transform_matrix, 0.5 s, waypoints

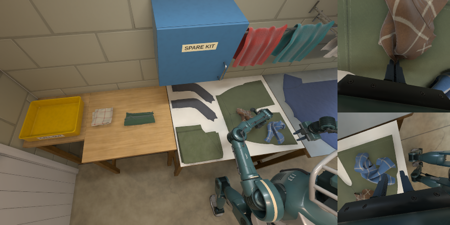R 361 -237 153, 1 0 -100, -100 -1 -1, 33. L 502 -31 21, 0 1 -100, 0 -100 -1, 2. Base. Camera 98 661 1080, 48 -7 -87, -10 -99 2
right matrix: 0.005 -1.000 0.010 0.361 -1.000 -0.005 0.001 -0.237 -0.001 -0.010 -1.000 0.153; gripper: 0.033
left matrix: 1.000 -0.004 -0.004 0.502 -0.004 -1.000 0.014 -0.031 -0.004 -0.014 -1.000 0.021; gripper: 0.002
base: 0.000 0.000 0.000

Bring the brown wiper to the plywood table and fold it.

right matrix: 0.005 -1.000 0.010 0.361 -1.000 -0.005 0.001 -0.237 -0.001 -0.011 -1.000 0.153
left matrix: 1.000 -0.005 -0.003 0.515 -0.005 -1.000 0.014 -0.020 -0.003 -0.014 -1.000 0.210; gripper: 0.000
